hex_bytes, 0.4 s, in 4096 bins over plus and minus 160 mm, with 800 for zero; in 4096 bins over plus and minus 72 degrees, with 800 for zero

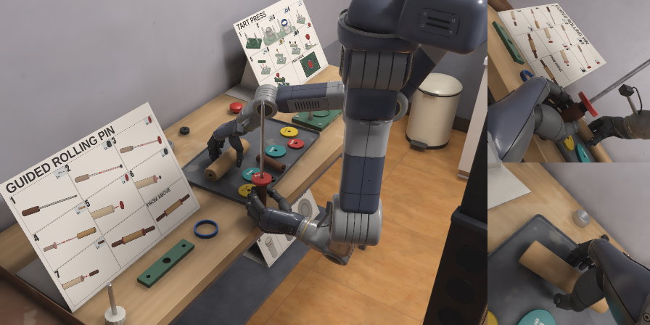R -48 875 1288, 0 100 0, -89 0 46, 60, tips 15 10 124, 21 85 126, 4 84 125, -12 85 122, -27 87 109. L 43 837 1090, -39 -14 91, 91 11 41, 20, tips 15 -28 124, 21 -64 126, 4 -62 125, -12 -61 121, -28 -59 108. Base. Camera 904, 0 57 82, 100 0 0

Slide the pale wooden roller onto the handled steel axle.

7FD8038058008008007A080083D8008007C38008007BC8018007BC8008007BF800800800800800800800F23800800800800800800800800800800800800800800800800800800
